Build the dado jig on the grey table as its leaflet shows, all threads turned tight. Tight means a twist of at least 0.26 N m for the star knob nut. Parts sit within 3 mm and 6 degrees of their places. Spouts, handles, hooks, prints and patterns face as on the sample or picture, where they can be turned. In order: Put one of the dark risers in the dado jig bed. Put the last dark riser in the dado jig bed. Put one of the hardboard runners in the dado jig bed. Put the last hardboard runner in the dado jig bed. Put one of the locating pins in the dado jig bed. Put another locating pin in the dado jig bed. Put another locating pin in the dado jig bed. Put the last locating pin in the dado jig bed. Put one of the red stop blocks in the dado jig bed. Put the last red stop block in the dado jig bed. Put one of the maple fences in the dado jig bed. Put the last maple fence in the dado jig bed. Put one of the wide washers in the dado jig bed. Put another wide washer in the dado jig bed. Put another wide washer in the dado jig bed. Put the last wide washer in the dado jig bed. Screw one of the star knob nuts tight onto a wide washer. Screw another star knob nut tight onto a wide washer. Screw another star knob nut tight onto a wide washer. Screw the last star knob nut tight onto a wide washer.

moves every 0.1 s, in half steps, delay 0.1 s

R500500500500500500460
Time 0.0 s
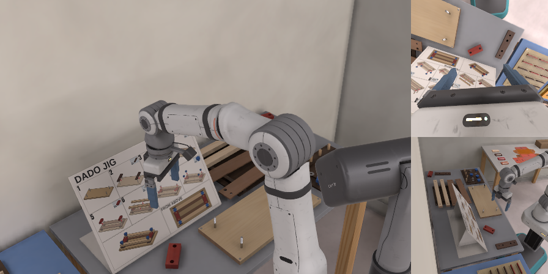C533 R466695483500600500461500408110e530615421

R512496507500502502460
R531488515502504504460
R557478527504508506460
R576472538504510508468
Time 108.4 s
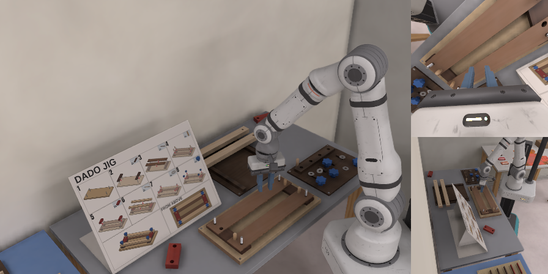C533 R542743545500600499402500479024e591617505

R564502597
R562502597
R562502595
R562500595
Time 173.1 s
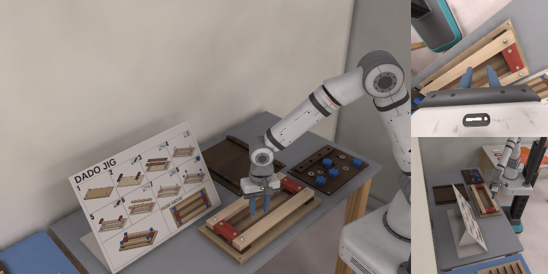C533 R534742515500600500402500479033e605624511

R572500587500532500500
R572500587502532500500
R572500585502532498500
R572500585502532498500
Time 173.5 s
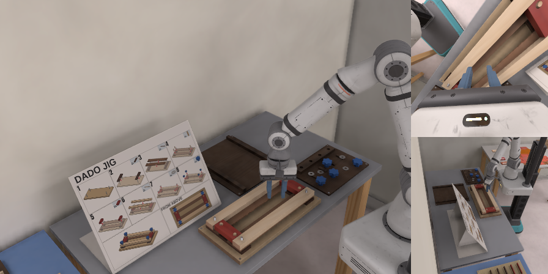C533 R548742531500600499400500501033e615620517

R572498587500532500500
R572500587500534500500
R572500587502534498500
R572500587502532498500
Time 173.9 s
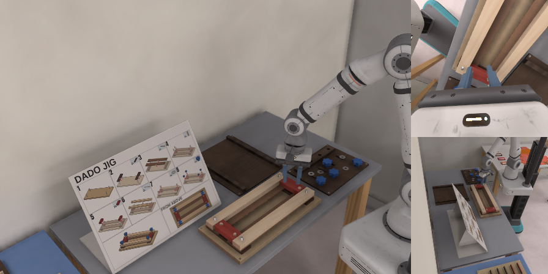C533 R563742549500600499403500525033e624618522

R574500588502532498500
R574500588502532498500
R572504587502532498500
R570512587500532500500
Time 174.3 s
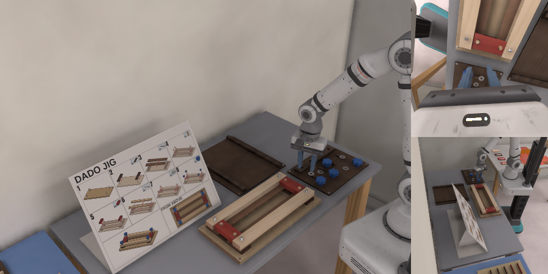C533 R580742570500600500413500550033e629617527

R568526583500532500500
R562542577502530498500
R544552554502524498500
R523552529502516498500
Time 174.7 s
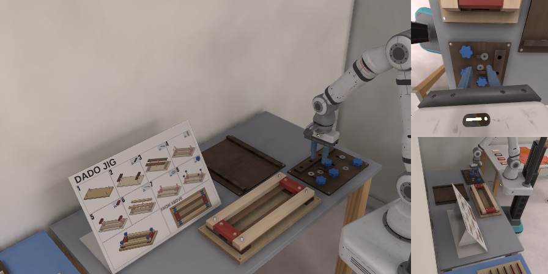C533 R595747587500600499427501569033e630619537

R508534510
R502512504500502500500
hold
hold
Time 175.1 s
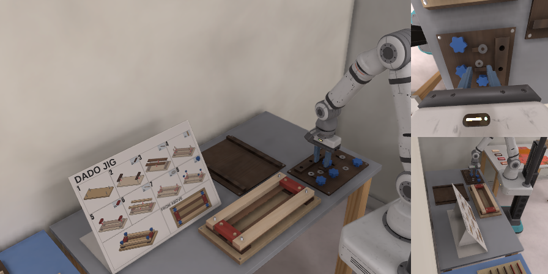C533 R598754591500600500433501574033e628622543

hold
hold
R500500498
R498500498
hold
